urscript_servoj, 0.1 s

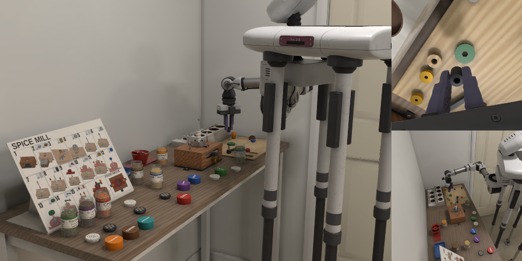R joints 73 97 -93 104 -85 85 -132, 706 -183 101, 1 -1 -100, -29 -96 1, 17. Torso joints 686. Base. Camera -942 1361 620, 76 -61 -23, -63 -78 0
servoj([1.2784, 1.6975, -1.6224, 1.8184, -1.4759, 1.4894, -2.3112])
rq_move(217)
set_torso([0.686])
set_base([0.000, 0.000, 0.0000])

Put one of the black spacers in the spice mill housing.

servoj([1.2609, 1.7334, -1.5785, 1.9438, -1.4303, 1.5061, -2.1671])
rq_move(254)
